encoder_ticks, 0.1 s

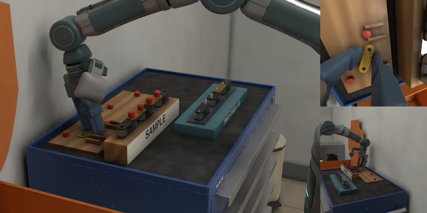R joints -10 60 54 2 80 -49, 691 121 24, -25 0 -97, -82 54 21, 27. Torso joints 253. Base. Camera 176 1174 558, 29 -88 -38, -95 -32 1
1939,2735,2662,2073,2957,1494,27,253,0,0,2048

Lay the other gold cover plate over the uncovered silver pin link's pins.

1939,2741,2662,2074,2955,1493,28,253,0,0,2048
